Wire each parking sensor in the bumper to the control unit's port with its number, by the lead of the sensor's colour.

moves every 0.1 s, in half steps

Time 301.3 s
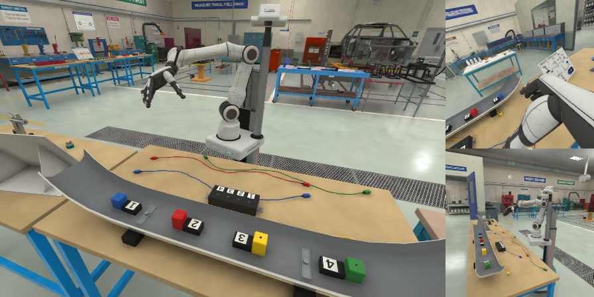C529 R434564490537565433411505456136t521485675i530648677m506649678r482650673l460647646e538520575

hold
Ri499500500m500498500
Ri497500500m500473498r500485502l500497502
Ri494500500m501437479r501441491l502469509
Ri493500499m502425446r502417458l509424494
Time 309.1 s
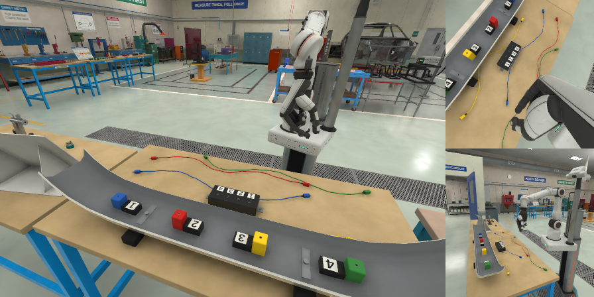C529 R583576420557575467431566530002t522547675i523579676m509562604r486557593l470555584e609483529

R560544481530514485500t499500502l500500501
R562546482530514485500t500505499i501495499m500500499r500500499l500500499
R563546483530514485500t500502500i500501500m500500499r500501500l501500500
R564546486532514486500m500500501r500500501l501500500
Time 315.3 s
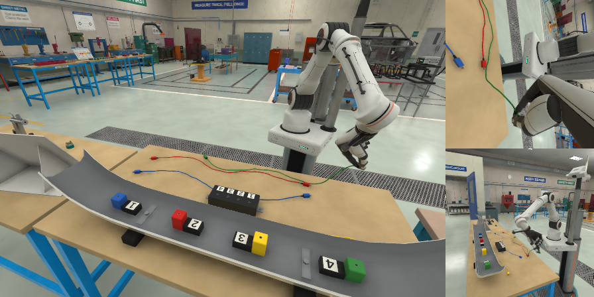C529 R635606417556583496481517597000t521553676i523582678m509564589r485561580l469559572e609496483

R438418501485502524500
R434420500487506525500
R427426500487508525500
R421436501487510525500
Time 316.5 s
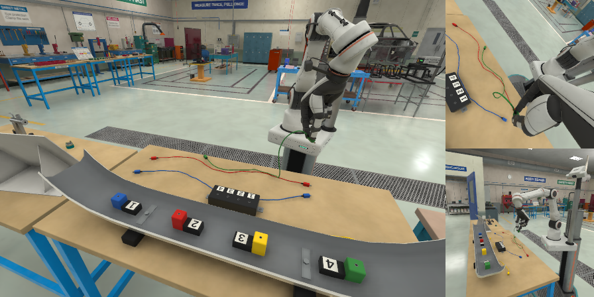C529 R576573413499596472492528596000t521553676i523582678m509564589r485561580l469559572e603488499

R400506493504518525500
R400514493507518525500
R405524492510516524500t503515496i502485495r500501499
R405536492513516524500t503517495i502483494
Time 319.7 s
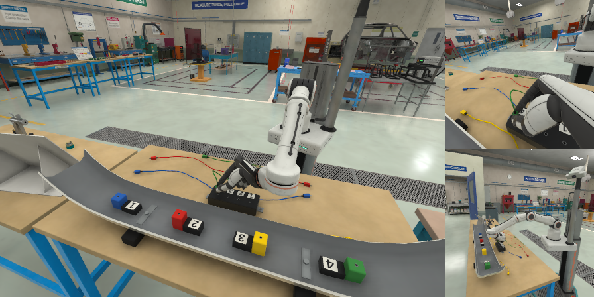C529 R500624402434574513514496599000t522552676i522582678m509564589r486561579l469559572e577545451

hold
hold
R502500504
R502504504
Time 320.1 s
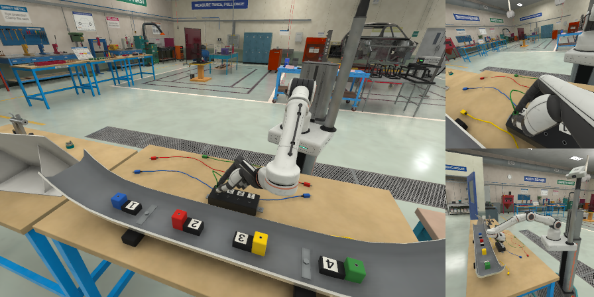C529 R500624402434574513514496599000t522552676i522582678m509564589r486561579l469559572e577545450

R502506504
R500508503
R500508503
R500510503
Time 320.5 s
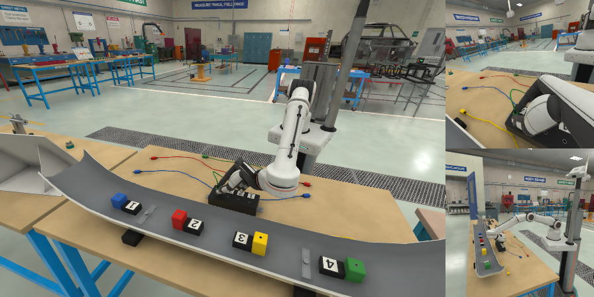C529 R500626402434574513514496599000t522552676i522582678m509564589r486561579l469559572e577546450

R498514503t501512496i502489496
R498516503t501514496i502486496
R498518503t501516495i503484495
R499518504t500518494i503481493
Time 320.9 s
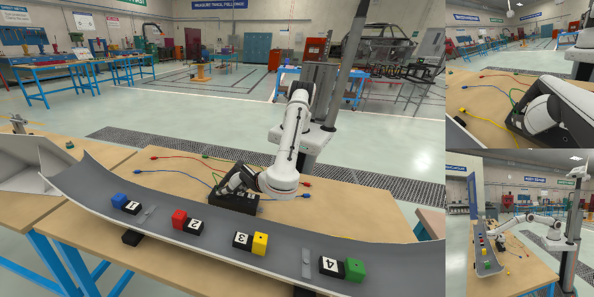C529 R500628402433573512514496599000t524553676i523583678m509564589r486561579l469559572e577547450

R498520506t500520493i503479492
R495524507i504478491
R497522505t500521492i504478492
R497514505
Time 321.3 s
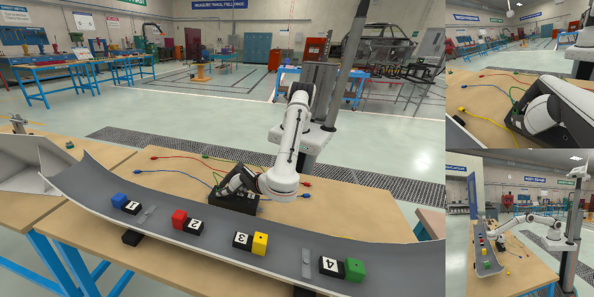C529 R500629402433573512514496599000t525553676i524582678m509564589r486561579l469559572e577548449

R498502506
R499490504
R499490504
Rt500519493i502481493
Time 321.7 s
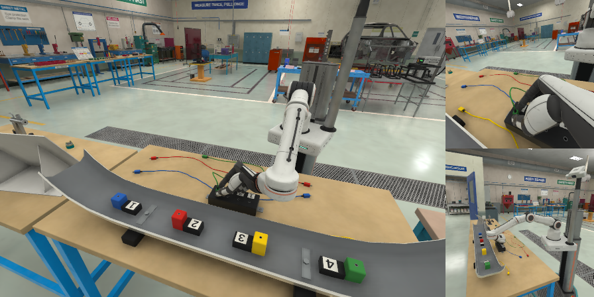C529 R500629402434574513514496599000t523553676i523582678m509564589r486561579l469559572e577548450

Rt501521493i503480492
Rt502522492i504478492
hold
R500496503
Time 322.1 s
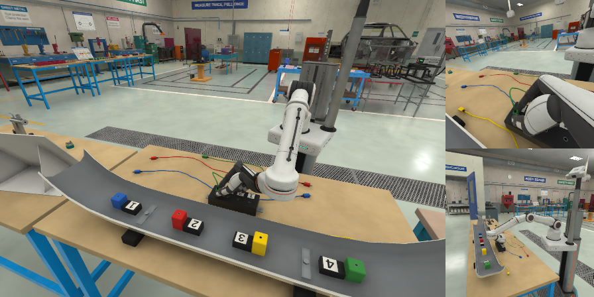C529 R500628402434574513514496599000t523553676i523582678m509564589r486561579l469559572e577547450

R500498503
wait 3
R502500504t501511496i502489496
Rt499500500i500499500
R500500503t500499500i500501500
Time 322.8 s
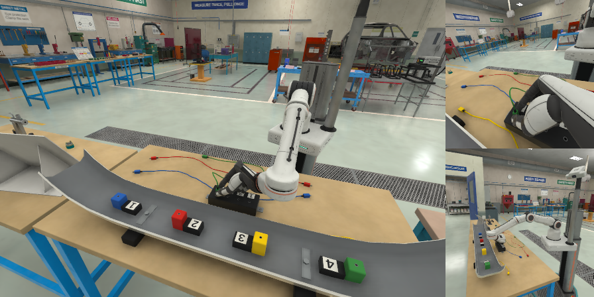C529 R500629402434574513514496599000t523552676i523583678m509564589r486561579l469559572e577547450

R503498502t500499500i500502500
R517482500t500498500i500502500
R535462495500500497500
R560454491496500492500
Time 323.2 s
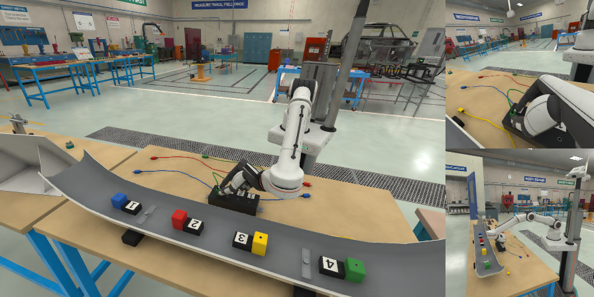C529 R504625401434574512514496599004t523549676i523585678m509564589r486561579l469559572e579544450

R577462488492500484500t499499500i499500500m500498507r500498506l501498505
R584476488488504475500t499498500m500499506r500498505l500498504
R581490489486506468500i499500500m499499510r500497509l501497508
R580498488484508467500r500500506l500499505
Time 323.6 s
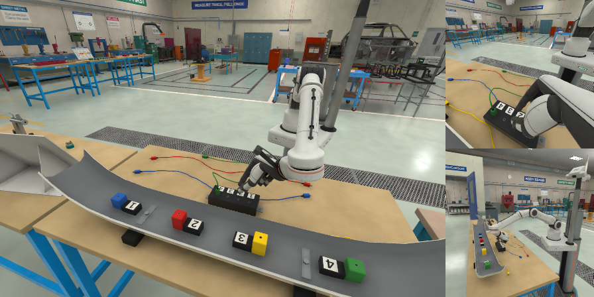C529 R522620398448585507515501599005t522548676i522586678m509562596r486558586l469557578e584533453

R579500485483508466500m500501506r500500505l500500504
R576500483483510466500m500500503r500500503l501500502
R572500482483510466500m500500503r500500503l501499503
R571502479483510466500m500500503r500499502l501500502
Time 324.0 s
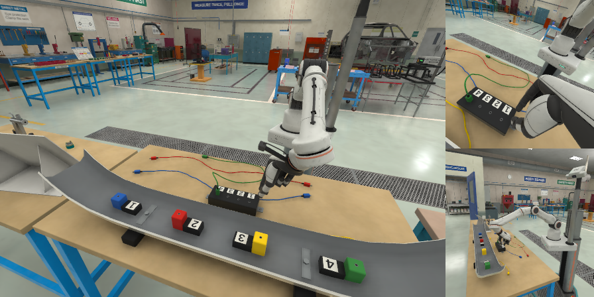C529 R541621394469595499523509597005t522547676i522586678m509562602r486558592l469556583e586528455

R571502479483510466500m500500503r500499502l501500502
R571500476483510466500
R568502477483510466500
R569502475483510466500
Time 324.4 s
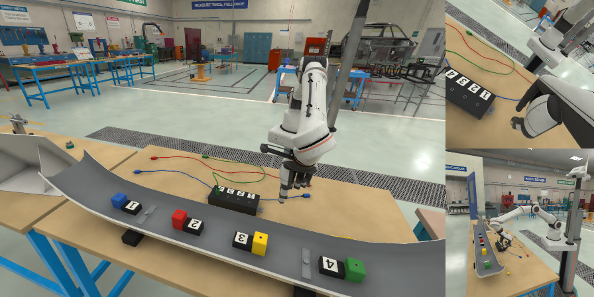C529 R558622388492599489533513593005t522547676i522585678m509562605r486557594l470556585e586525457

R569502475483510466500
R570504474483510466500
R567504474483510466500
R567504471484510464500
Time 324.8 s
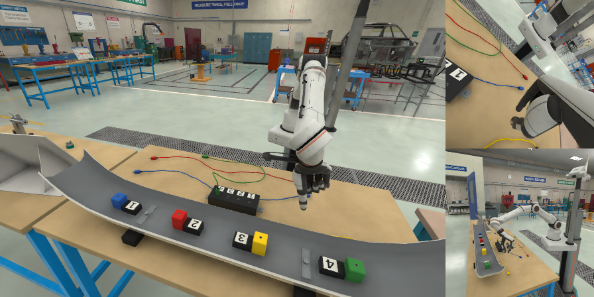C529 R575623381515596478544513589005t522547676i522585678m509562605r486557594l470556585e585524458

R566504468485512465500
R567508467485512465500
R569508465485512465500
R567508464485512465500
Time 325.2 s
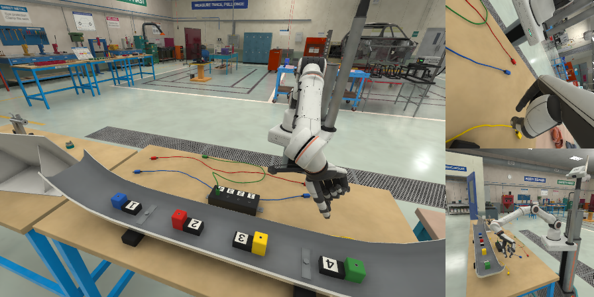C529 R591624373536588467554509583005t522547676i522585678m509562605r486557594l470556585e584527456

R564510462484514467500
R558516463486514468500
R549522469488512472500
R532520479492508480500
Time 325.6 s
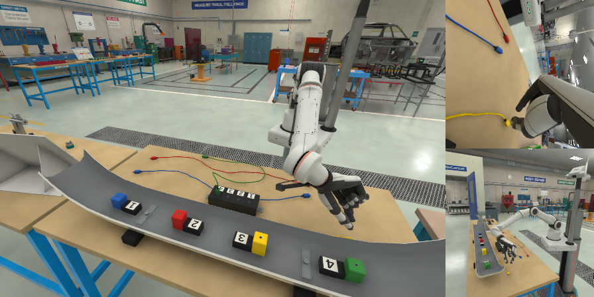C529 R605627364550575457563502577005t522547676i522585678m509562605r486557594l470556585e584532454

R516512492495506487500
R504506498
hold
R499500502
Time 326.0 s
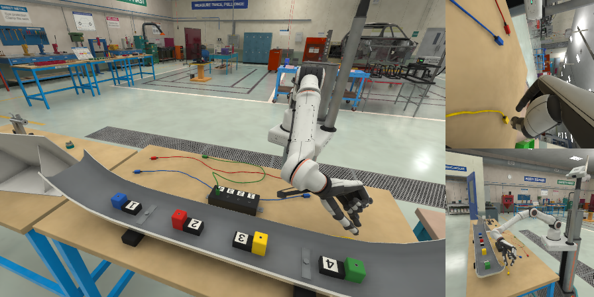C529 R608629363553571454565499576005t522547676i522585678m509562605r486557594l470556585e583534453

hold
R500498503
R500498503
R503502500
R516520487
R529540476
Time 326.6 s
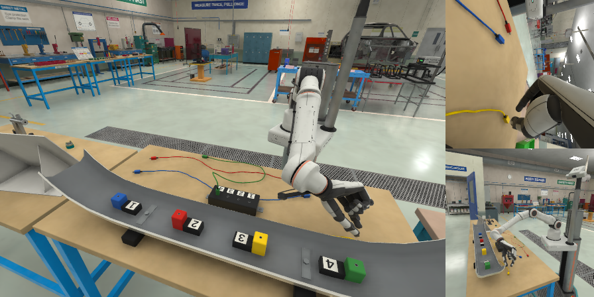C529 R609631361553571454565500576005t522547676i522585678m509562605r486557594l470556585e584536452

R530546475
R522538483
R512524494
R504512498
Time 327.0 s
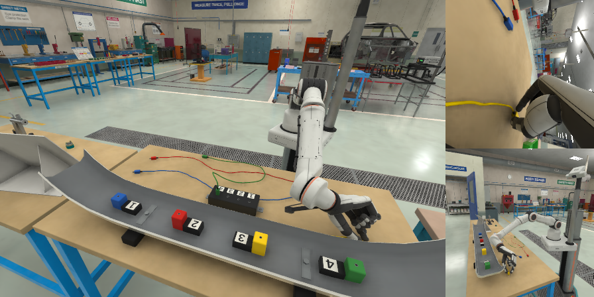C529 R614640357554571455565499576005t522547676i522585678m509562605r486557594l470556585e586544448

R500506500
hold
R500506503
Rt500499501
hold
R500506503499500502500i500501500
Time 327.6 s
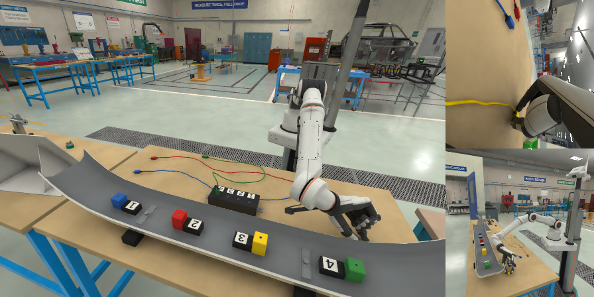C529 R614640357554571454566499576005t521547677i522586678m509562605r486557594l470556585e586545448

hold
hold
Rt500504500i500497500
Rt501506500i501495500
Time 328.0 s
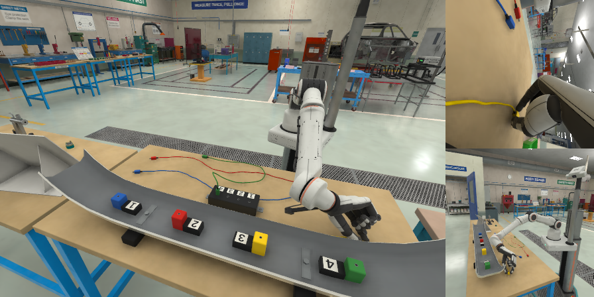C529 R614640357554571454566500576004t521549677i522586679m509562605r486557594l470556585e586545448

Rt501507500i501494500
Rt500506500i501493500
Rt500505498i501494498
Rt501512495i502487495m500500496r500500497l500500497
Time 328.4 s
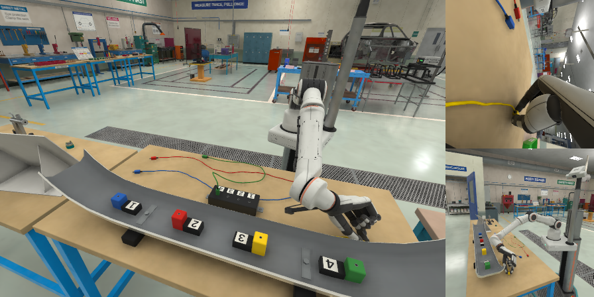C529 R614640357554570454565499576000t521553677i522584679m509562605r486557594l470556585e586545448

Rt502518493i503481492m500499495r500500496l501500496
Rt502518494i504479493m500500495r500500496
Rm500500495r500500496l501501496
Rm500500496r500500496
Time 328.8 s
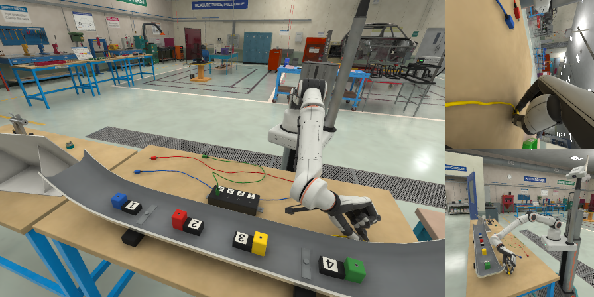C529 R615640357554570454565499576000t521554676i523584679m509562598r486557588l470556579e586545448

Rm500500496r500501496l500501497
Rm500500496r500501496l500501497
hold
R498502503m500500496r499501496l500501497
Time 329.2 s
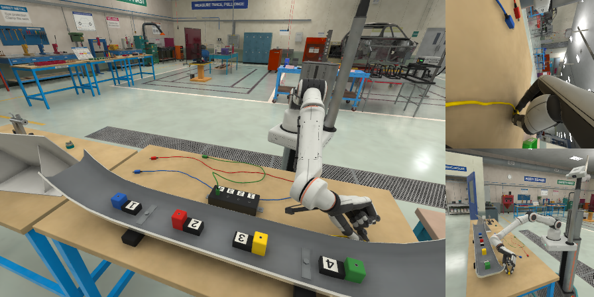C529 R615640357554570454565499576000t521554676i523584679m509562594r486558584l470558576e586545448

R494482505
R488456511498498506500m500501496r499501497l500501497
R470434518497494515500
R452432527500490524500t502515495i502482493m500501498r500502498l500501499
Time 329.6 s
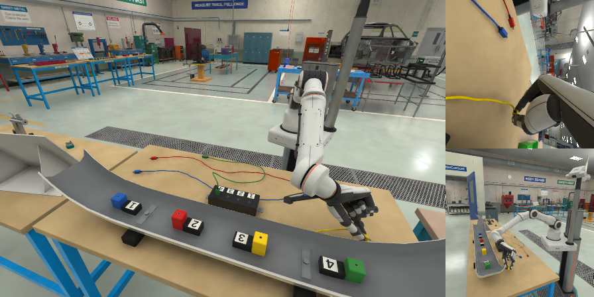C529 R610630359550574454563506577000t521554676i523583679m509563590r486559580l469559573e586537451

R438442532504488530500t502517494i502480492
R431454535507486532500r500502499
R430464534509486533500i503481493
R429470531510488534500
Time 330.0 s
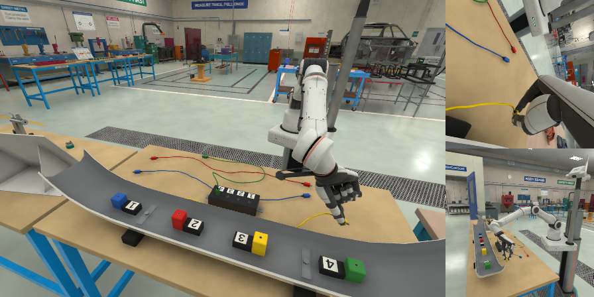C529 R594622366535585461552517583000t521553676i522582678m509564589r486561579l469560572e586528455

R431474532512490535500
R430476534512492535500
R430480534512492535500
R431482535515492535500
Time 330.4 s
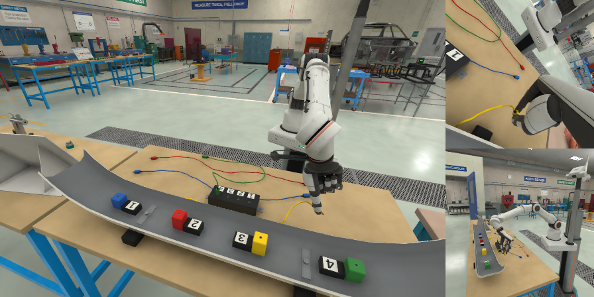C529 R577618373515594469542522588000t521553676i522582678m509564589r486561579l469560572e587523458

R434484532515492535500
R434486532516494536500
R433488533517496534500
R434492532517496534500
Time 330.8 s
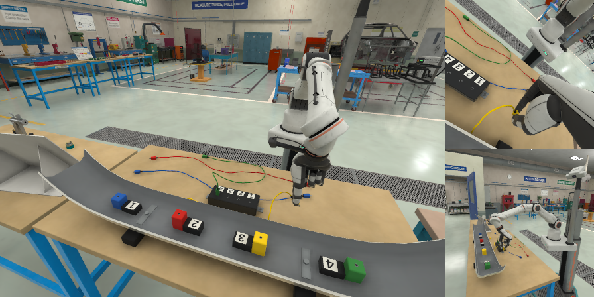C529 R562615380492598479532522592000t521553676i522582678m509564589r486561579l469560572e588523458

R434494532517494534500
R436496531517496534500
R435498533519498533500
R434502532520498534500
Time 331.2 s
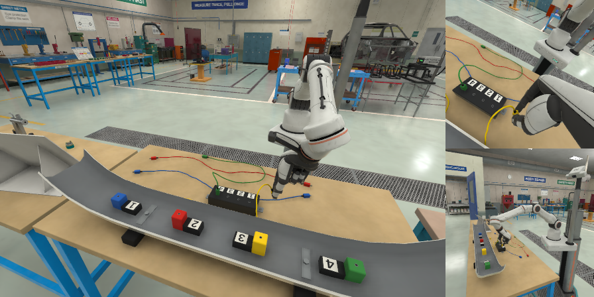C529 R546615387470595491523517596000t521553676i522582678m509564589r486561579l469560572e589524457

R434506532520496534500
R436508531521496532500
R436514531521498532500
R439518528521498532500
